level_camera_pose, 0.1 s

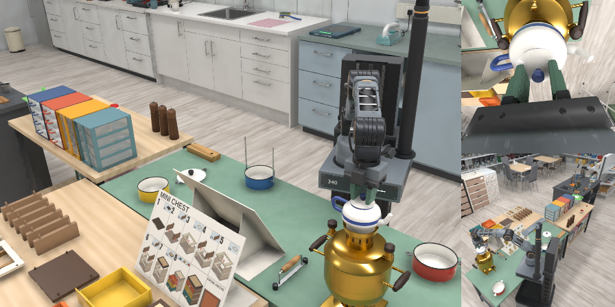R 314 684 1065, -1 100 0, 75 1 -66, 32. Base. Camera 1816, -3 45 89, 100 6 0
R579671516499600500575501434032 B500500500

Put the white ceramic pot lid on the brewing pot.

R579670516499600500575501434032
